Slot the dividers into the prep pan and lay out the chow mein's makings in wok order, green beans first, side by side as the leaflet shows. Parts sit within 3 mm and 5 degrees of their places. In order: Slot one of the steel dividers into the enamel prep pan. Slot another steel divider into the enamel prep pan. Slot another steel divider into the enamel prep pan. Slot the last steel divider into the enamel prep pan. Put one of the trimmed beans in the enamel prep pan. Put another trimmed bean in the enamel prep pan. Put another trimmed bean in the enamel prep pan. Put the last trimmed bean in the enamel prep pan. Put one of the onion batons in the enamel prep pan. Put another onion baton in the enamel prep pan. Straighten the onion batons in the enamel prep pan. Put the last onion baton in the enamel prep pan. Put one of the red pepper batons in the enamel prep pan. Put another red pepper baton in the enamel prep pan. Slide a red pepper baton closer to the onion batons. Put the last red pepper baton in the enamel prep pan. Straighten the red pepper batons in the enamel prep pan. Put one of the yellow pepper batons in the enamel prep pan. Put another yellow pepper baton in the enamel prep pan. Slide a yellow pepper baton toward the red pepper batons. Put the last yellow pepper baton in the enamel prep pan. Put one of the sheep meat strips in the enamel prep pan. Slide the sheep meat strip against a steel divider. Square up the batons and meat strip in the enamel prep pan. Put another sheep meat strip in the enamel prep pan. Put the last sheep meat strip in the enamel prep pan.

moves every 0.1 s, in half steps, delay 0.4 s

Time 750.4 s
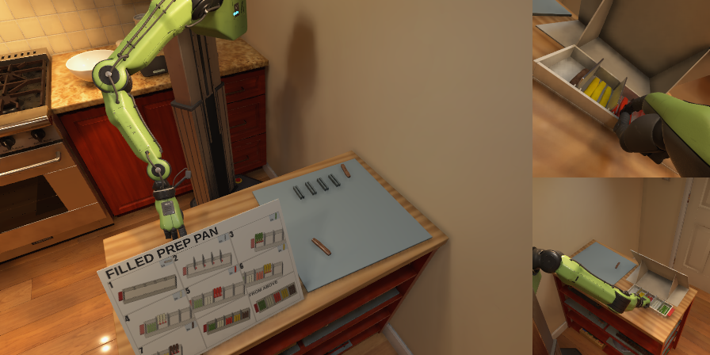C544 R430701397493600493535496406000t533578595i529611621m506540564r490538559e392600461

R500486502502500498500
R506492503505500491500
R510500503508500481500
R510504503509500475500
R510504503511502475500
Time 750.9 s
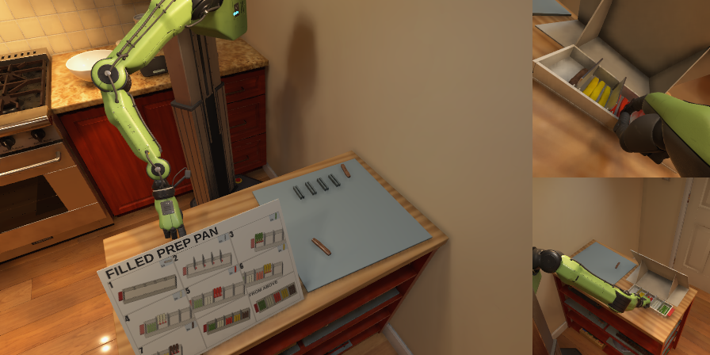C544 R429700397493600494535496406000t533578595i528610621m506540564r490538559e391597459

R511502505511502475500
R509500507511500477500
R506504505506500485500
R504508502501502494500
R502510500498502498500
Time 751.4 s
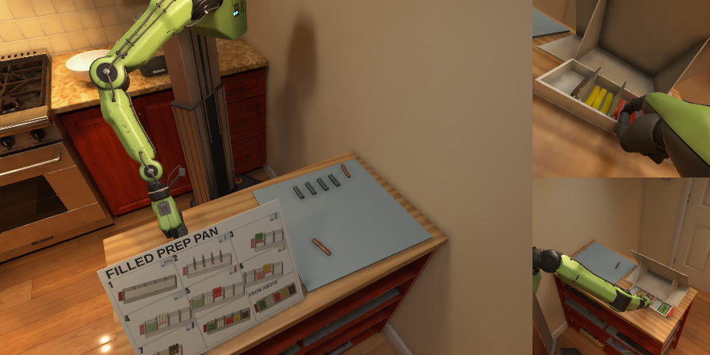C544 R432700398513599501533497406000t533578595i528610621m506540564r490538559e391598460

R500508500
R500506500
R500504500
R500502500500500500500i501500500
hold
